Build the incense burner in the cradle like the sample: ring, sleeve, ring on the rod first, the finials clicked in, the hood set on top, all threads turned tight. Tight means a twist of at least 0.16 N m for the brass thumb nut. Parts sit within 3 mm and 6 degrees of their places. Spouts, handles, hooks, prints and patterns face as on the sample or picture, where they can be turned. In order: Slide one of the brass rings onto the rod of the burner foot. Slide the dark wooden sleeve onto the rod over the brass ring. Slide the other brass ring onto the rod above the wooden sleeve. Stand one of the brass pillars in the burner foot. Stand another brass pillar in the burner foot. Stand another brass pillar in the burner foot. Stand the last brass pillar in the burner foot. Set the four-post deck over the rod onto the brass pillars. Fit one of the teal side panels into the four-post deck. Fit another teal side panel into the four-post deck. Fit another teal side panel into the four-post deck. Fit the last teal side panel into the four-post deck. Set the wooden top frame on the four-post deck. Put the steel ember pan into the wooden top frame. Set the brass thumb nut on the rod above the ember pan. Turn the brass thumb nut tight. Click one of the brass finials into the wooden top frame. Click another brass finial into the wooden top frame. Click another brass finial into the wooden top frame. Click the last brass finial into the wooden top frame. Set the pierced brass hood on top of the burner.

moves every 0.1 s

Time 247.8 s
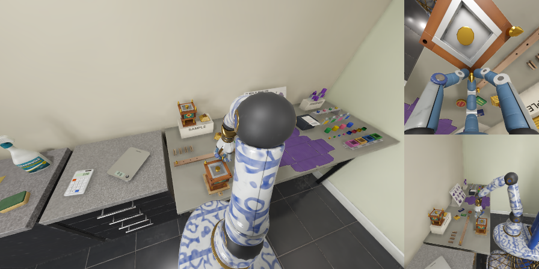C545 R529653357497600501455498589011t500486647i512506647m489507647e526538294

R500500500t500495500i505503500m495503500
R500498500t500496500i505503500m495503500
R500488500
R501477501t500498500m497501500
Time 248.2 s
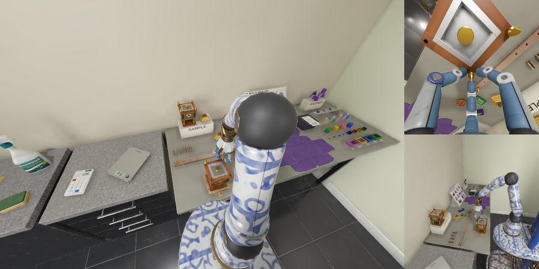C545 R529651357497600501455498589021t500481647i516509647m484509646e526538292

R504470510t500498500i502501500m498501500
R508470521500499499500i502501500
R513488534500498499500
R517510543499497499500
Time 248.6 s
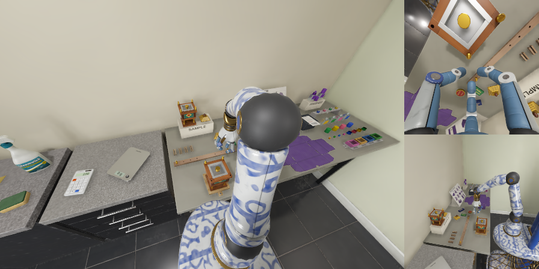C545 R532641365498600501454498589025t500479647i518510647m482510646e527538294

R518526547499497499500
R518532547500497499500
R518538545501497499500e501531551
R517543544501497499500
